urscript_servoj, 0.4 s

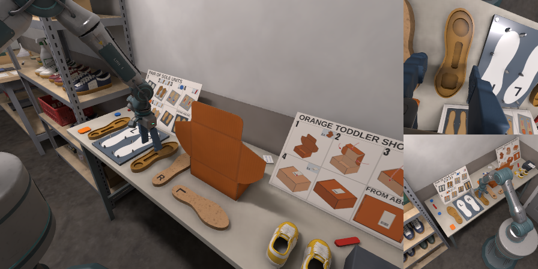R joints 26 48 101 12 32 -16, 541 -218 83, 3 10 -99, 34 93 11, 80. Torso joints 303. Base. Camera -75 -730 613, 78 31 -54, 37 -93 1
servoj([0.4519, 0.8338, 1.7643, 0.2037, 0.5649, -0.2748])
rq_move(28)
set_torso([0.303])
set_base([0.000, 0.000, 0.0000])

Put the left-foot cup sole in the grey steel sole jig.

servoj([0.4480, 0.9109, 1.7396, 0.2220, 0.5136, -0.2925])
